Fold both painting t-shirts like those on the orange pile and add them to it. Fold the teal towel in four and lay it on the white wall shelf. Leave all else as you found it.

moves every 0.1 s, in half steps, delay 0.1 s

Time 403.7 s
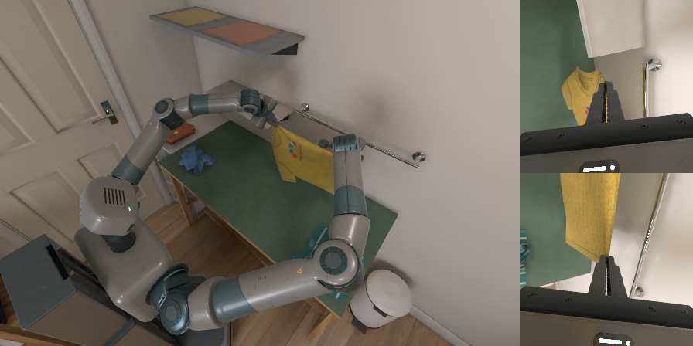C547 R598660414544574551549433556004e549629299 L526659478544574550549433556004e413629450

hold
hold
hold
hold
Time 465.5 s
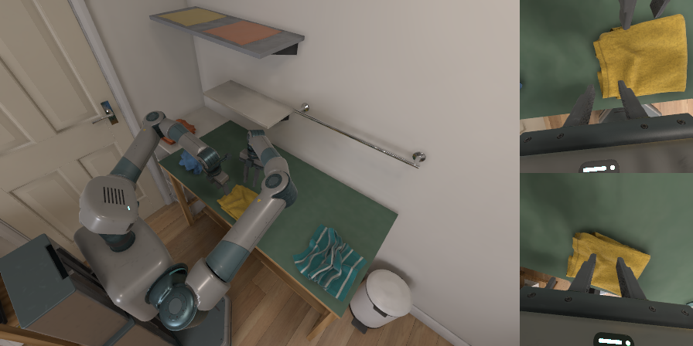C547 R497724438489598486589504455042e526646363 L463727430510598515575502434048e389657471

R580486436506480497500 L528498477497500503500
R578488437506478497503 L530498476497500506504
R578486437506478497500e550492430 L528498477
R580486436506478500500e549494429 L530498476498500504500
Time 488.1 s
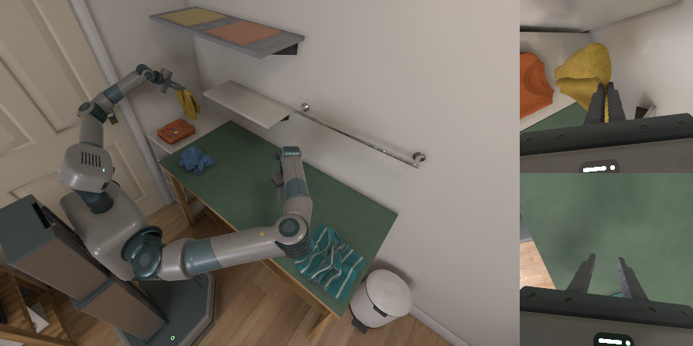C547 R535717413500600500588500548045e529650328 L384679597551564558540423550007e296662498

hold
hold
hold
hold
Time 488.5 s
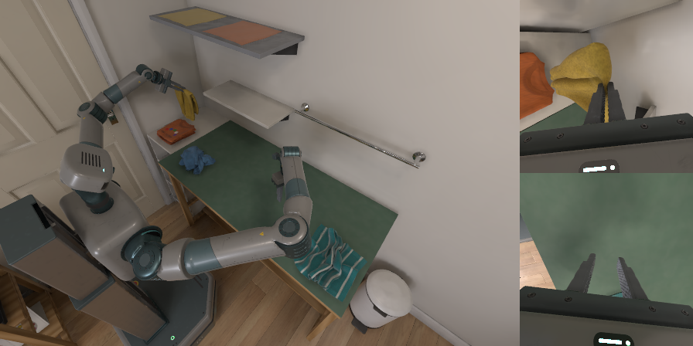C547 R535717413500600500588500548045e529650328 L384679597551564558540423550007e296662498

hold
hold
hold
hold
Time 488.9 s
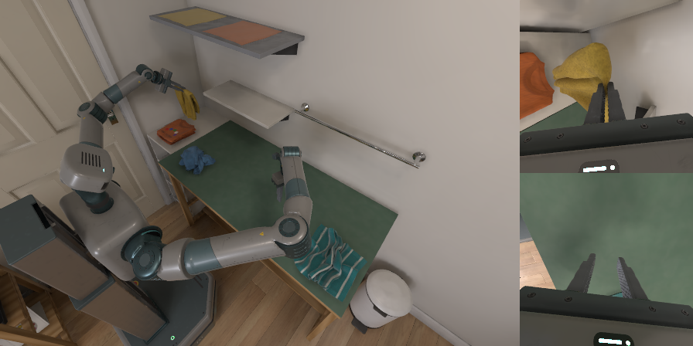C547 R535717413500600500588500548045e529650328 L384679597551564558540423550007e296662498

hold
hold
hold
hold
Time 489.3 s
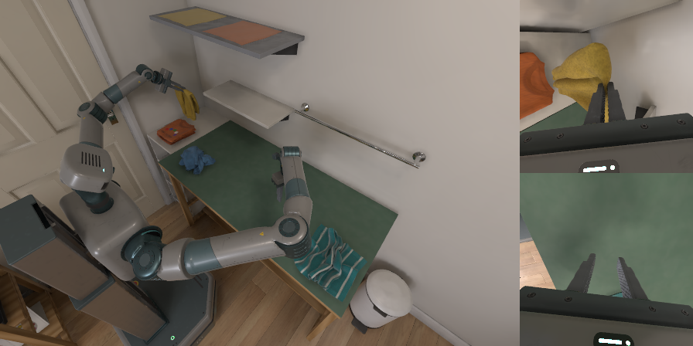C547 R535717413500600500588500548045e529650328 L384679597551564558540423550007e296662498

hold
hold
hold
hold
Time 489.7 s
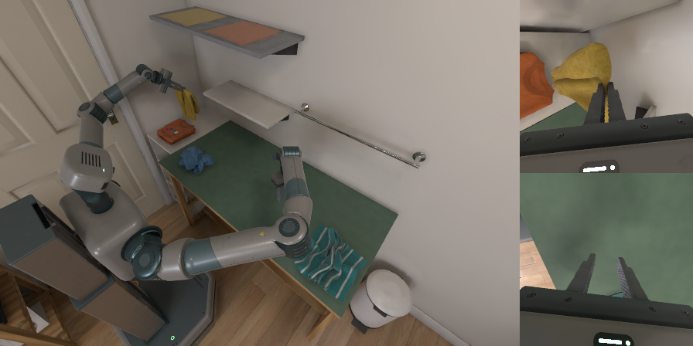C547 R535717413500600500588500548045e529650328 L384679597551564558540423550007e296662498

hold
hold
hold
hold
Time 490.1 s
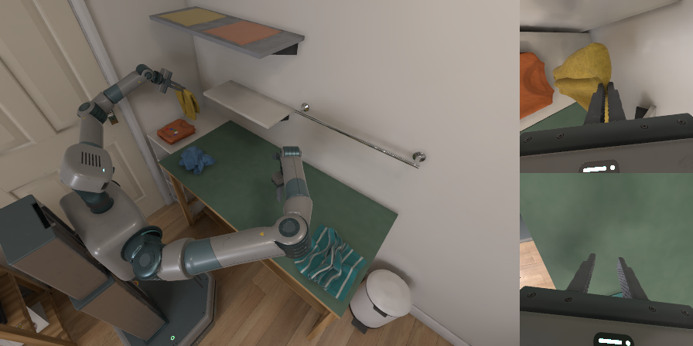C547 R535717413500600500588500548045e529650328 L384679597551564558540423550007e296662498

hold
hold
hold
hold
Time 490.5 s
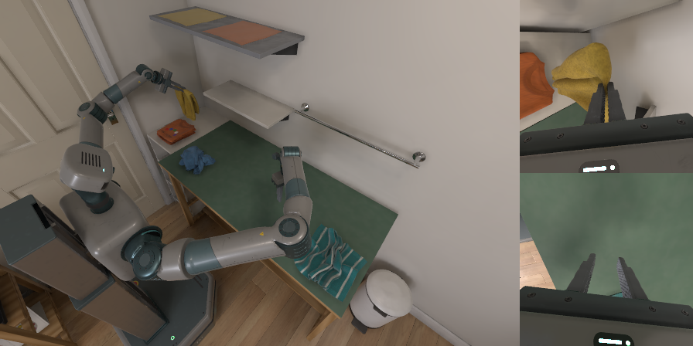C547 R535717413500600500588500548045e529650328 L384679597551564558540423550007e296662498

hold
hold
L511504509
L521514524
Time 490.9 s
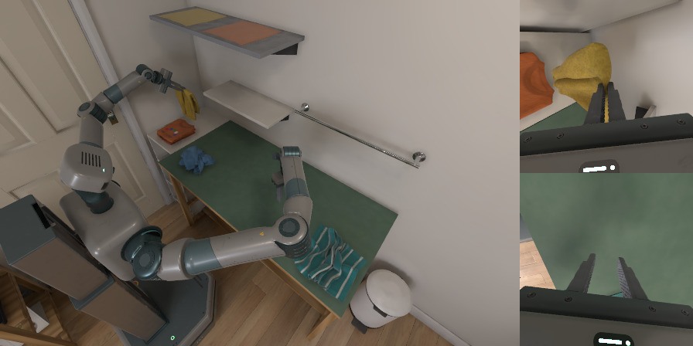C547 R535717413500600500588500548045e529650328 L384679598551564558540423550007e297662498

L531520534
L532522536
L532522536
L531522534
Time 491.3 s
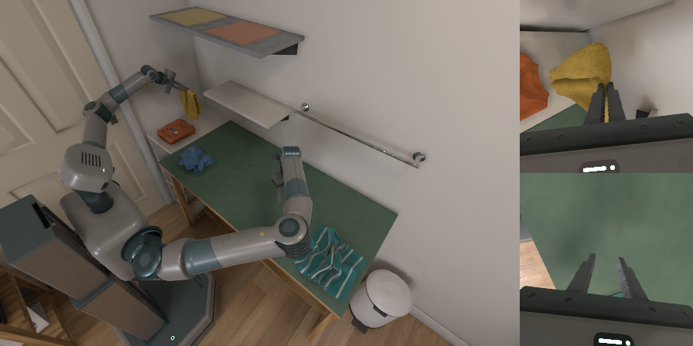C547 R535717413500600500588500548045e529650328 L389683604551565557540424551007e305663501

L532520536
L529522533
L518526516
L500534497503498497500
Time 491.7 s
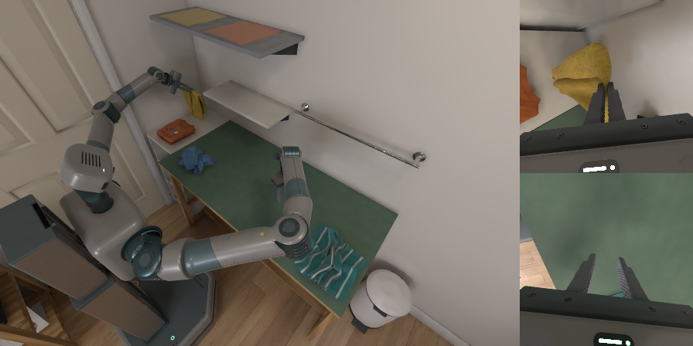C547 R535717413500600500588500548045e529650328 L395688610551564557540424551007e313664503

L485538484
L483538478504500496500
L483538478
L484540477503502497500
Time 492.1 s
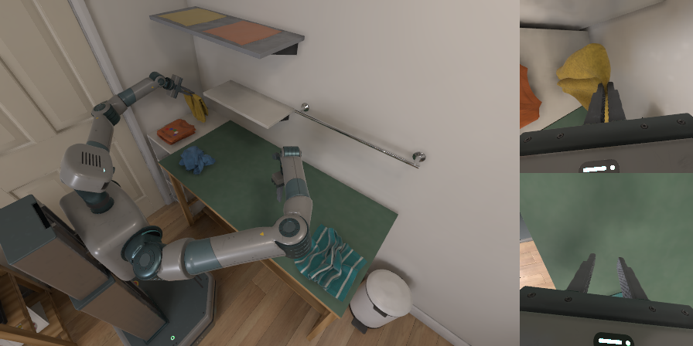C547 R535717413500600500588500548045e529650328 L393695608551563559539422549007e306668502

L480542472503500497500
L475546466503500497500e451516485
L472546463503500494500e444518480
L471546462
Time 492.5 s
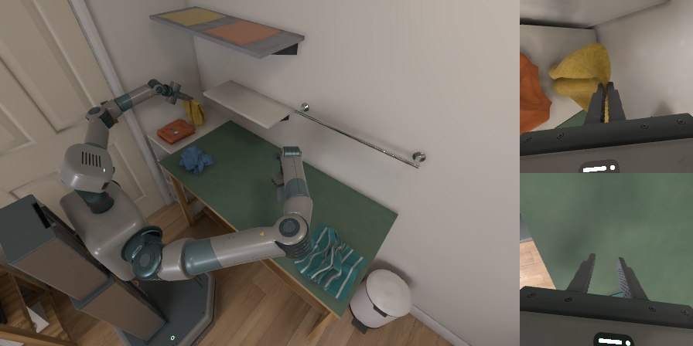C547 R535717413500600500588500548045e529650328 L390703604552561560538421548007e296671499

L469548460503500497500
L469548460503502497500
L469548460503502497500
L471546462504500496500
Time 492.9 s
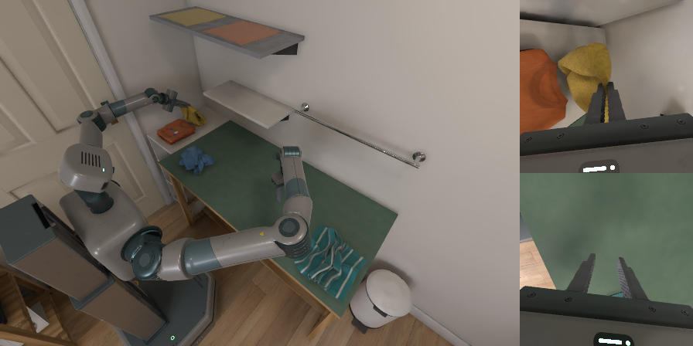C547 R535717413500600500588500548045e529650328 L384711597553559561536419546007e287675495

L471542459503500497500
L469536460503500497500
L468530459
L468528459
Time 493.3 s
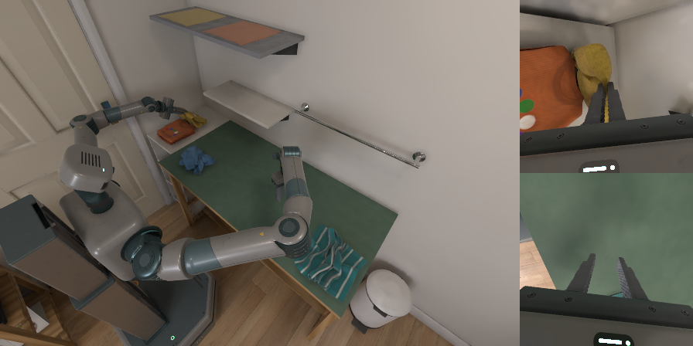C547 R535717413500600500588500548045e529650328 L379719591554557562535418545007e279678491

L468528459501500499500
L468530459
L468530459503502497500
L468528459
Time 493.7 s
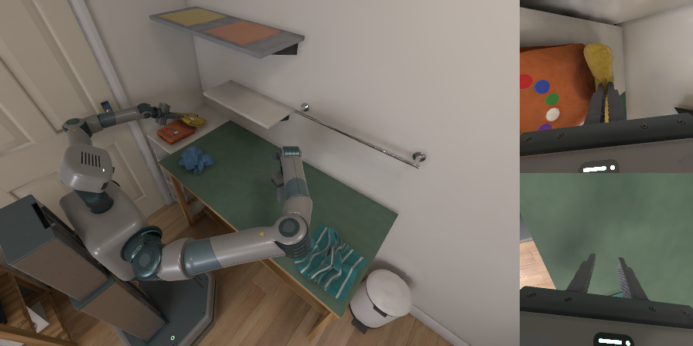C547 R535717413500600500588500548045e529650328 L373724584555556563534417544007e271680486

L465524456
L467518454
L463516453
L464512454
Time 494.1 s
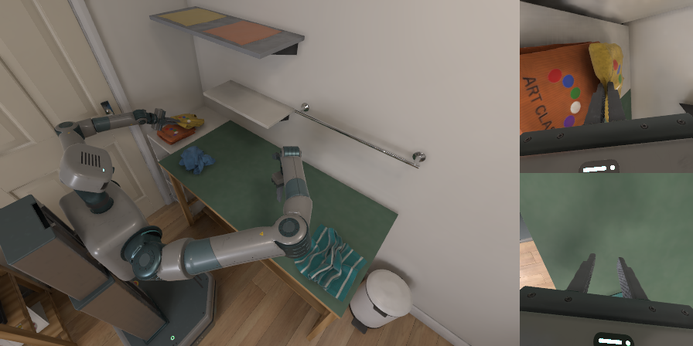C547 R535717413500600500588500548045e529650328 L367729577555555563534416543007e264681480

L464512451
L467512454
L476508468
hold
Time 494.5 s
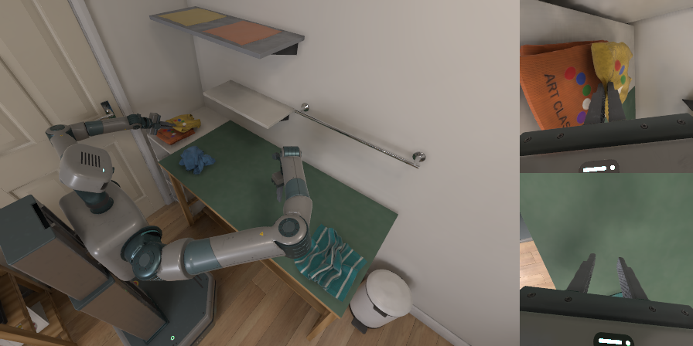C547 R535717413500600500588500548045e529650328 L361732570555555563534416543007e258681474

hold
L500498497
hold
hold
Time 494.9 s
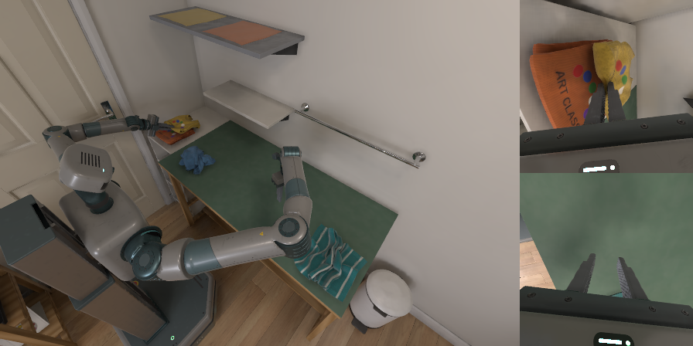C547 R535717413500600500588500548045e529650328 L361732568555555562534417543007e258681473

hold
hold
L500496497501498499500
hold
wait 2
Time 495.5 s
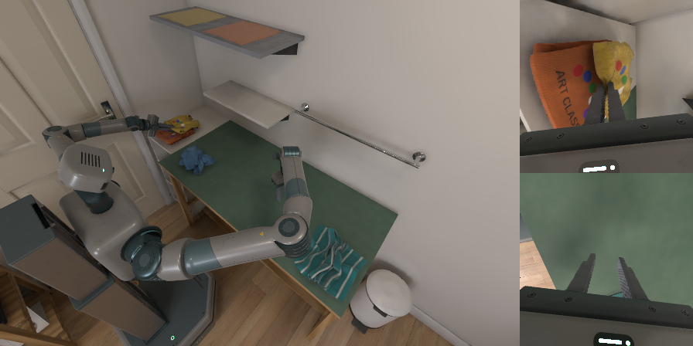C547 R535717413500600500588500548045e529650328 L361732568555554563533416543007e257681473

hold
L499486493499500501500
L498474491497500503500
L496462490496500504500
L496462490496500504500
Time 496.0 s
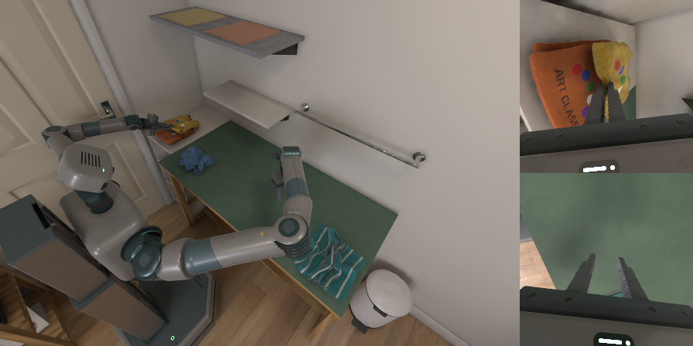C547 R535717413500600500588500548045e529650328 L360729568554556562534417544007e257681473

L492470488
L488482484
L485490481
L484492479
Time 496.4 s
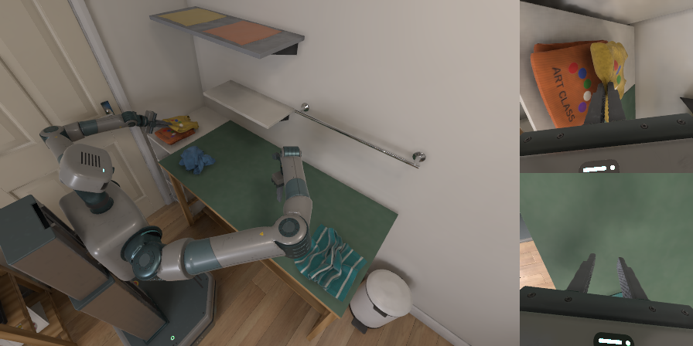C547 R535717413500600500588500548045e529650328 L358726566554558562535418546007e255680471

L486494478
L487494480
L489494485
hold
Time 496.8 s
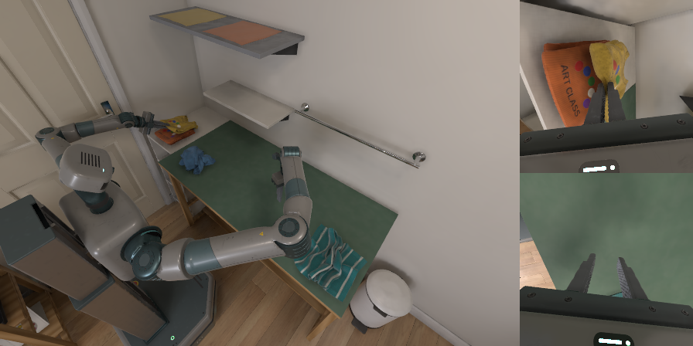C547 R535717413500600500588500548045e529650328 L356725563554557562535418545007e253680468

hold
hold
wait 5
L495498491501500499500
L491500484
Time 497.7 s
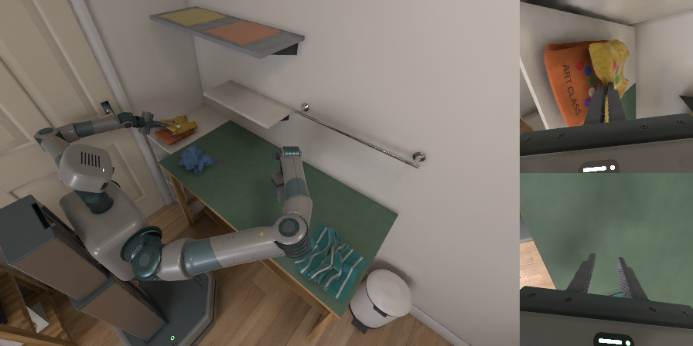C547 R535717413500600500588500548045e529650328 L356725562554557562535418545007e253680468

Re500500503 L486502478503500497500e485508481
L486500478503500497500
L486500478504500496500
L487502480
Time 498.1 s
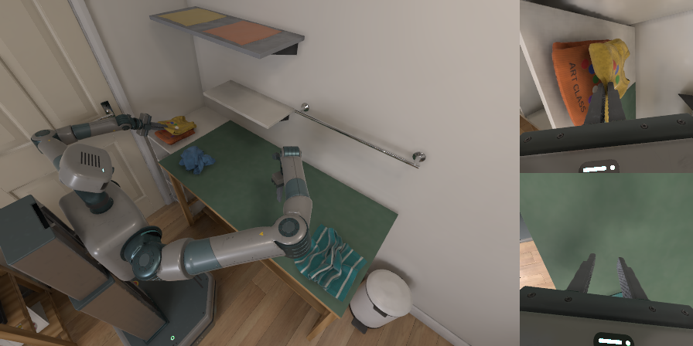C547 R535717413500600500588500548045e529650328 L354725559555556563534417544007e250681464

L488508484504500496500
L491514487504500496500
L493520490506500495500
L493522490506500495500
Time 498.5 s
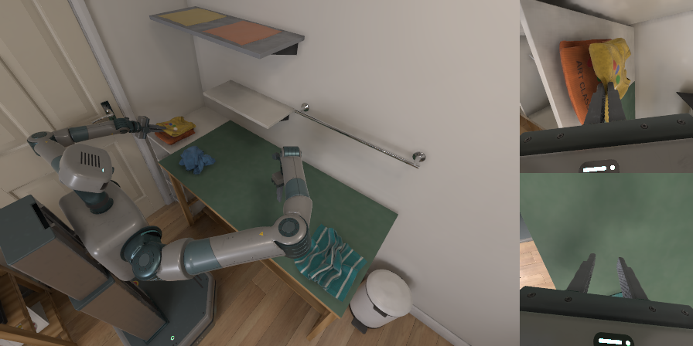C547 R535717413500600500588500548045e529650328 L352728557556553564532415542007e248681461

L495522491506500495500
L495520491504500496500
L495520491504500496500
L496520490504500496500
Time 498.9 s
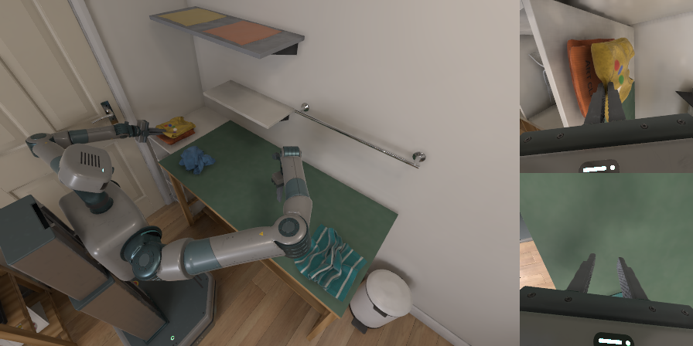C547 R535717413500600500588500548045e529650328 L351732556557549566530413539007e247682459

L498514491
hold
L499500496501500499500
hold
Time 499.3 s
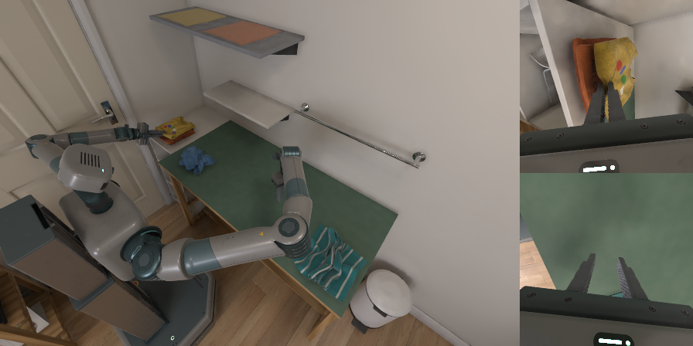C547 R535717413500600500588500548045e529650328 L351734555558547566528412538007e246683459

hold
hold
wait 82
L496498490
L492498483
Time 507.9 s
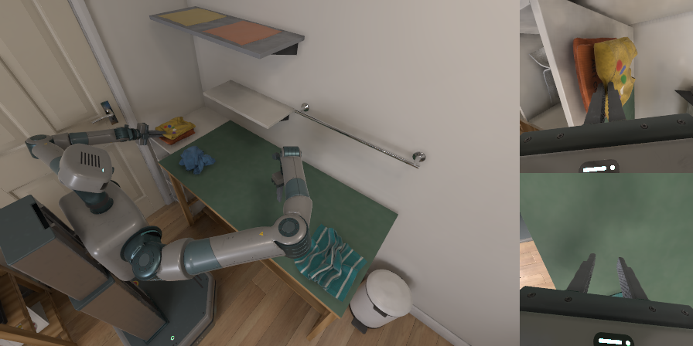C547 R535717413500600500588500548045e529650328 L350734555558547567528412537007e246683458

L491498484
L493496490500500500505
L499496496
hold
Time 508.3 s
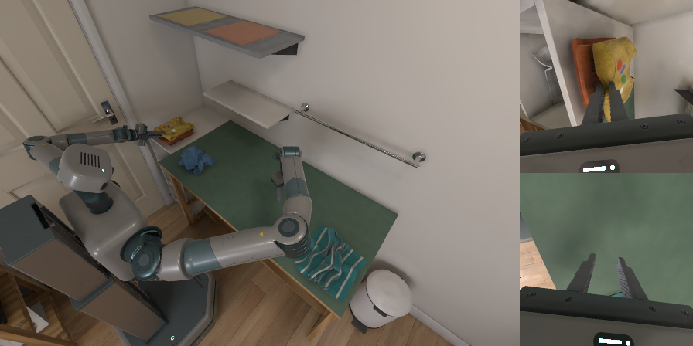C547 R535717413500600500588500548045e529650328 L349734553558547567528412537012e245683457

L500498497
L500498497500500500506
L500496497
L500498497499500501506
hold
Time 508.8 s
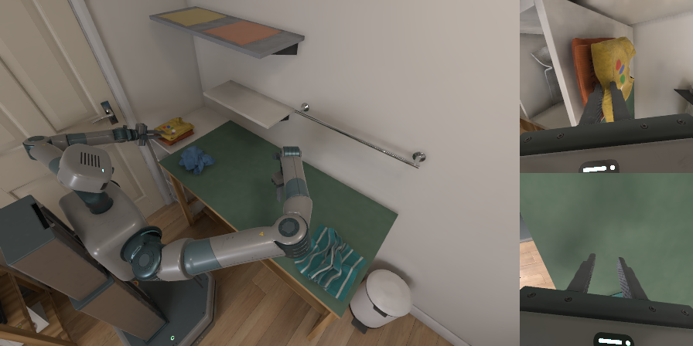C547 R535717413500600500588500548045e529650328 L350733553558546567528411537022e245683457

L499500496
L492500488
L485500481
L481500476
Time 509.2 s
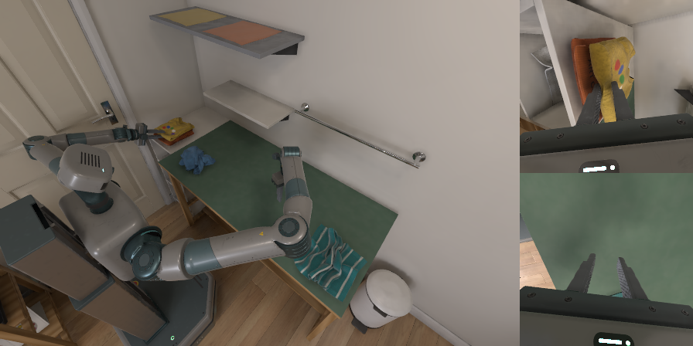C547 R535717413500600500588500548045e529650328 L349733552558547567528412537022e244683455

L479500476500500500503
L479502476
L477502475
L477504472
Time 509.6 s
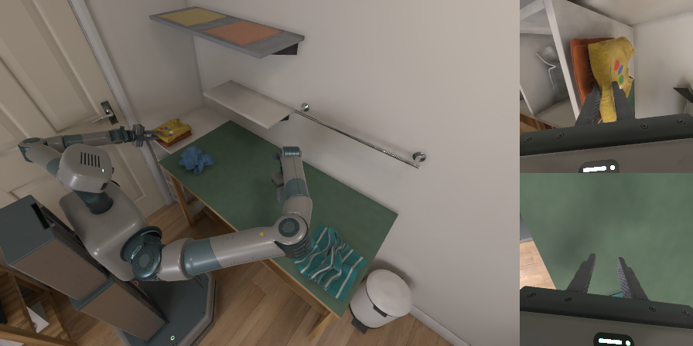C547 R535717413500600500588500548045e529650328 L346733549558546567528411537024e241683451

L477502475497500503500
L482488484490500509500
L489472491481500515500
L497456494476500519500e513458523
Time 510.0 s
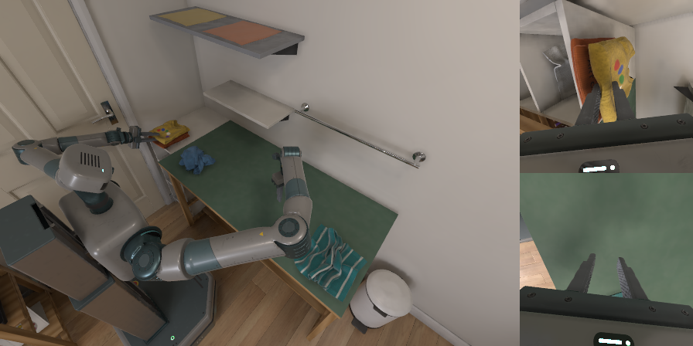C547 R535717413500600500588500548045e529650328 L342733545557550565530413539025e240679448

L502450496476500521500
L502448496476500521500
L500450494476500521500
L500464494484500515500
